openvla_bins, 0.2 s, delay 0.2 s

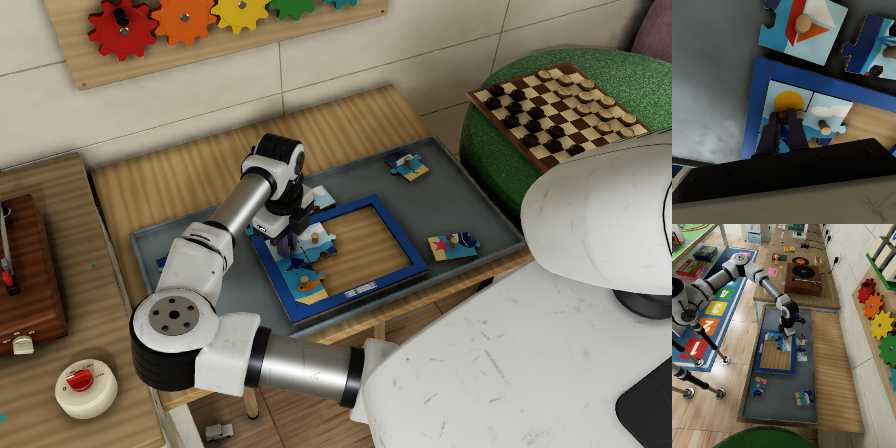R -90 42 1107, -1 65 76, 59 -61 53, 12. Base. Camera 1635, 2 -65 -76

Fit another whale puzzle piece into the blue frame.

128 128 128 128 128 128 77 128 128 128
